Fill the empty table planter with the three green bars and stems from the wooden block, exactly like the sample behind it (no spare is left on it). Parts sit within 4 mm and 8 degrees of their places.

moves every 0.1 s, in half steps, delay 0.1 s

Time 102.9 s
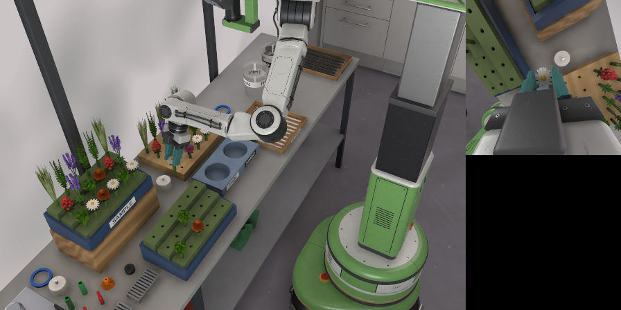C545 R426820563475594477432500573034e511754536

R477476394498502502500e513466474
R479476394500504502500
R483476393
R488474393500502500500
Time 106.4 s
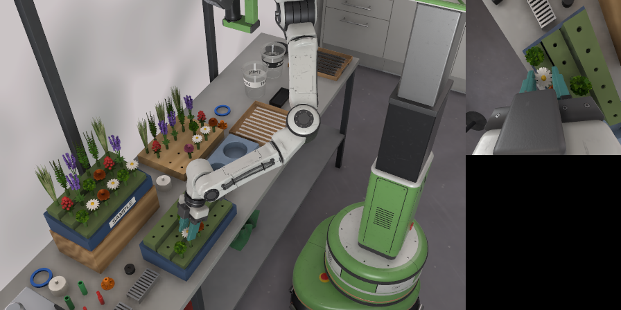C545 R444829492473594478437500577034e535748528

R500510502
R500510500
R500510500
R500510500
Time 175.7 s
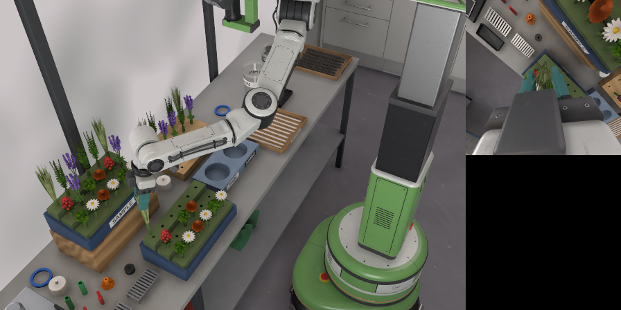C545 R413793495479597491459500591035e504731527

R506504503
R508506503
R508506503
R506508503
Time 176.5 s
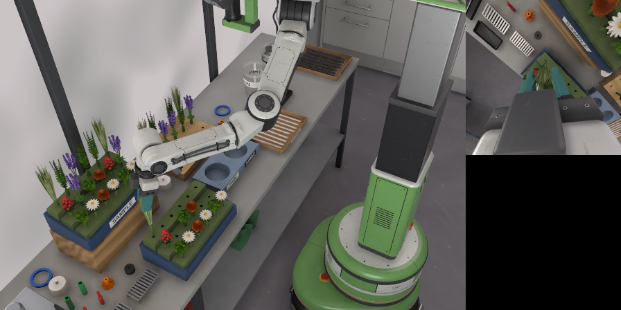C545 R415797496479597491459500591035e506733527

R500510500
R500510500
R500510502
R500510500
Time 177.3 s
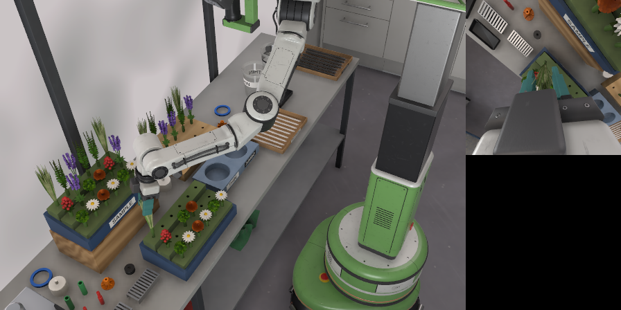C545 R415801496480598491459500591035e505735528

R498510498502500500500
R498508498
R500508498502500498500
R500510498
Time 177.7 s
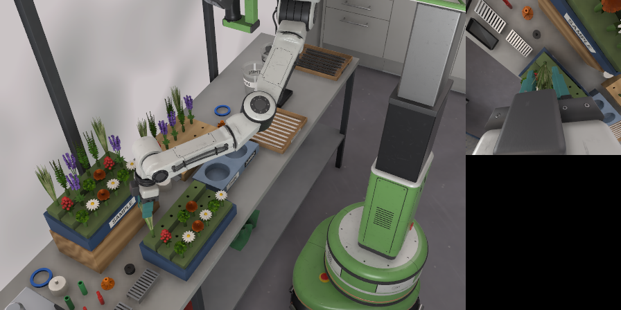C545 R414803496481598493459499591035e503736529

R498510498
R500510498
R500508500502500498513
R500506500
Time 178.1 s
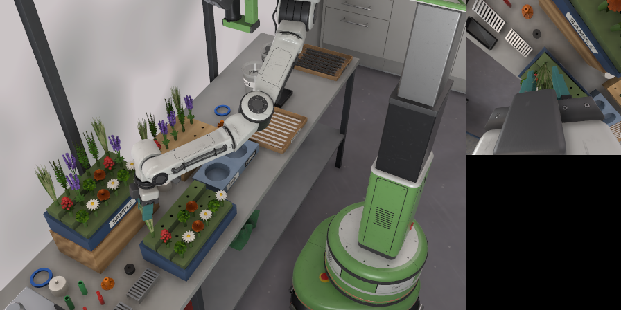C545 R414805495482598493459499591035e501736530

hold
hold
hold
hold
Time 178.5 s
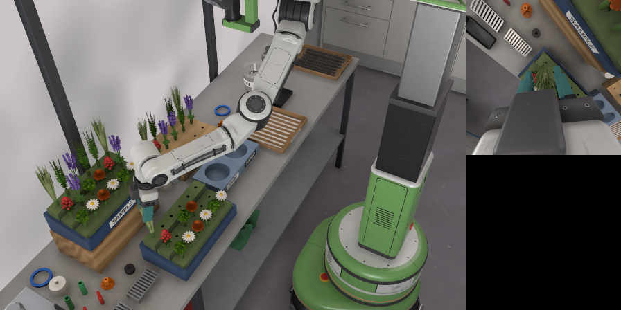C545 R414806495482598494459498591047e500736530

hold
hold
hold
R500474500
R500444500
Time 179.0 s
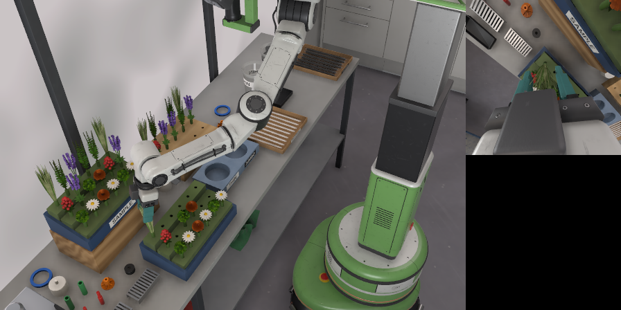C545 R414806495483598494459498591048e500736530

R500414502e514460478
R499408512500500500504e516456478
R495428545
R491460583500502500500
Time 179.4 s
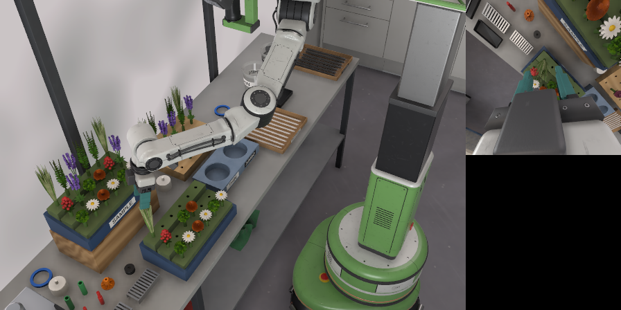C545 R414789497482598493459499591048e503729527

R489490608500504500500
R494504613500504502500
R496514615500504500500e507520505
R498516615500504500500e499516506
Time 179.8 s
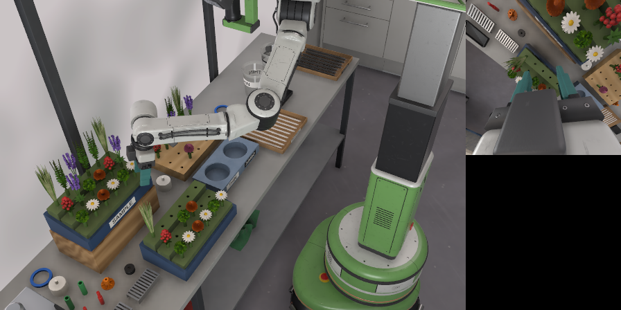C545 R412787519481598493461499592052e506732526

R502518616500504500500
R506518616500504500500
R508516614500506500500
R510516614e485518514
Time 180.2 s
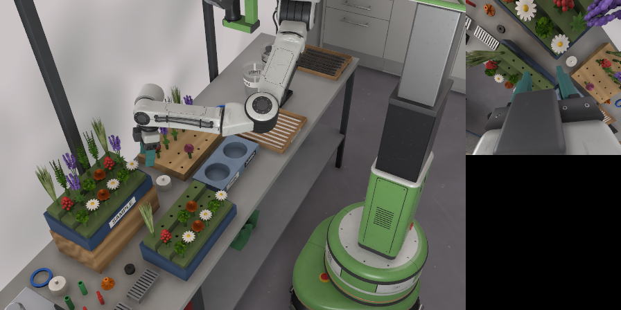C545 R413791543481598493464500593052e505736528

R512516613500504500500
R512516615500504502500
R514516615500504502500
R516514613500504500500e469520526
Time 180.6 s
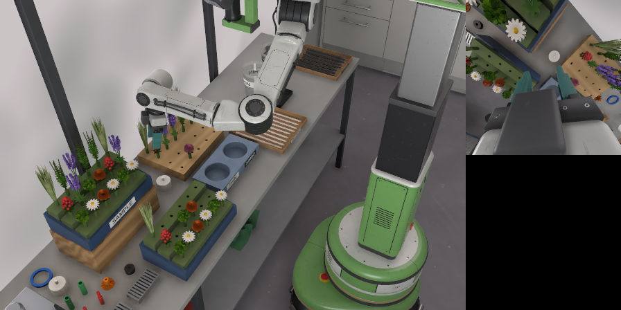C545 R415794564480598493466500594052e502741532

R518516613500504500500e465518528
R520516612500504500500e461520532
R520516614500504500500e460524539
R518516613500504500500e456524543
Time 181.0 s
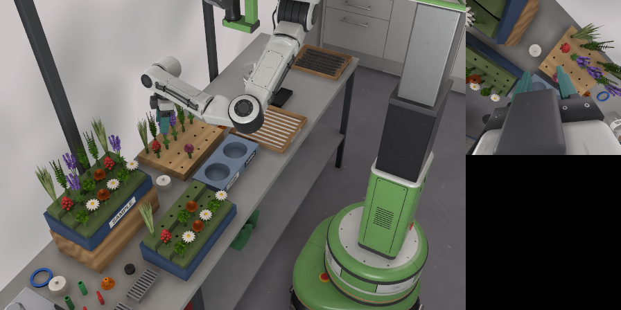C545 R419797590479598494469500595052e495745538

R518516613500504500500e453522549
R518516613500504500500e451522553
R518516613500504500500e448520560
R518516613500504500500
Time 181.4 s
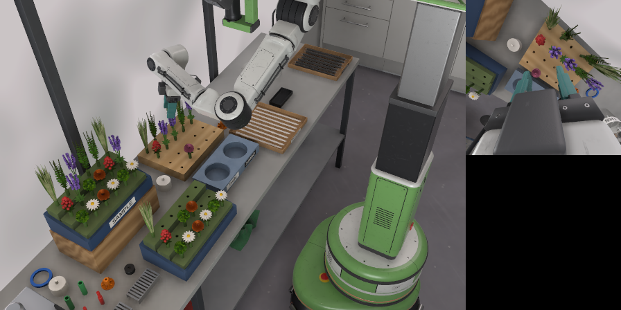C545 R423801613479598494472500596052e485750548

R516514613500504502500
R514514607500504502500
R509512587500504500500
R507508562e473504545
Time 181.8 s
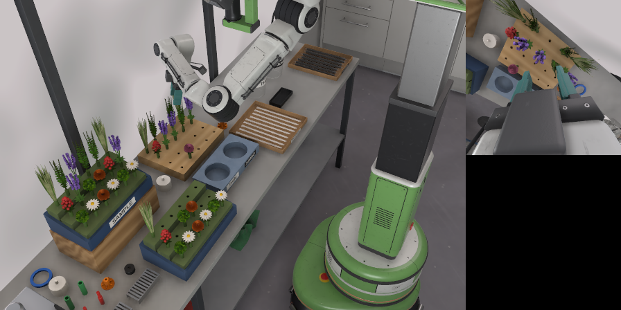C545 R426804636478597494474500597052e475754563

R506504534e484498522
hold
hold
hold
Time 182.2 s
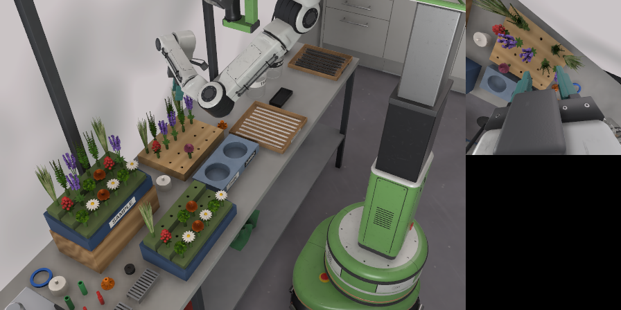C545 R427805642479598494475500597052e471755569

hold
R500520500
R498542500
R500560500
R500566498
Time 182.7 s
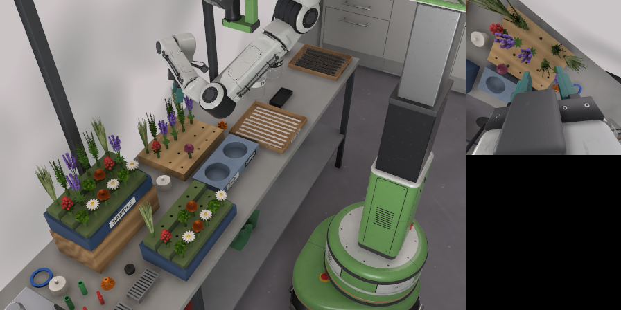C545 R427809642479598494475500597052e472756569

R502564500
R500556500500500502497e513516505
R500544500
R500532500
